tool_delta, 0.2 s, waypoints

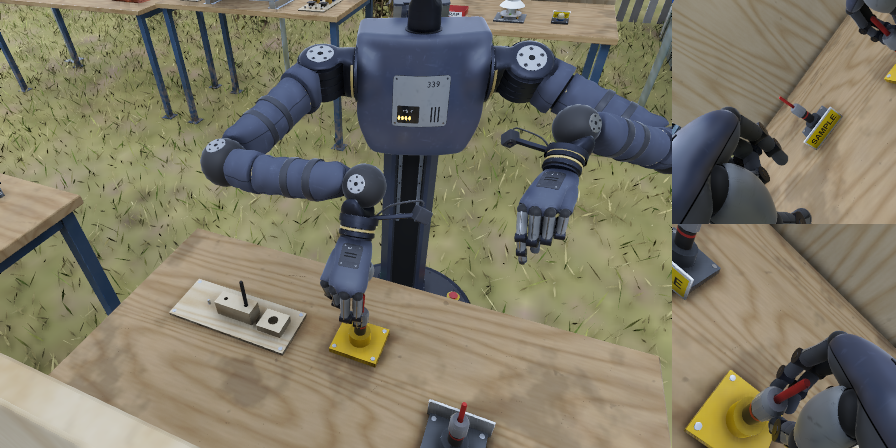R 10 619 508, 0 100 -1, -31 -1 -95, 12, tips 11 33 123, 23 66 126, 6 54 122, -10 43 56, -22 42 51. L 298 521 547, -4 93 -36, 64 30 70, 28, tips 15 -17 125, 15 -76 125, 6 -43 74, -10 -40 66, -21 -39 59. Base. Camera 705, -3 64 77, 100 4 0

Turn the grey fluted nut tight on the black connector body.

R504500499500500496506t502496500i500503500m500503500r500500500l500500500 L499501500t500501500i500500500m500499499r500500500l500500500 B500500500
